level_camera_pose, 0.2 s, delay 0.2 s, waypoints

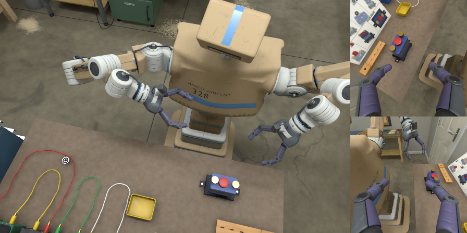R 46 692 366, 87 46 -16, -22 8 -97, 83, tips 0 -53 146, 0 46 146. L 302 778 264, -54 81 -23, -27 10 96, 83, tips 0 53 146, 0 -46 146. Base. Camera 1853, 1 89 45, 100 -1 0
R511673341587546484478508403083t500500500i500500500 L575695316446581477473510596083t500500500i500500500 B500500500

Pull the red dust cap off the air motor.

R512673341587546484479508403061t500513495i500491491 L560702304445580476473510596061t500487494i500510490
